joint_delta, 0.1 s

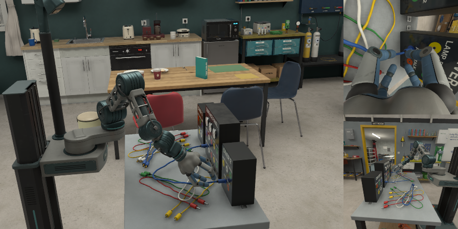R joints -16 76 42 109 -37 3 -5, 623 -251 85, 70 0 -72, 51 -70 50, 39, tips 0 -30 158, 30 0 158, 0 28 158, -29 0 158. Torso joints 588. Base. Camera 346 -1525 862, 10 93 -35, 99 -11 -3

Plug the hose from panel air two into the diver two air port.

R500461401488621653606499t500500500i499500500m500500500r501500500 B500500500
